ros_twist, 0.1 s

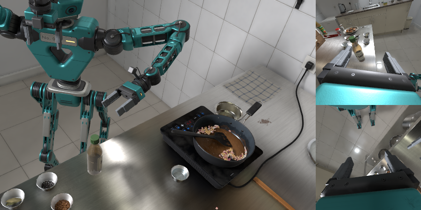R 283 14 1242, 0 0 -100, 0 100 0, 94. L 388 286 1074, 71 -63 -31, -70 -62 -34, 94. Camera 1230 404 1838, -76 4 -65, -6 99 14

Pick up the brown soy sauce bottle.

right_twist: {linear: {x: 0.000, y: 0.000, z: 0.000}, angular: {x: 0.00, y: 0.00, z: 0.00}}
right_gripper: {position: 0.094}
left_twist: {linear: {x: 0.082, y: -0.001, z: -0.055}, angular: {x: -0.68, y: 0.19, z: 0.86}}
left_gripper: {position: 0.094}
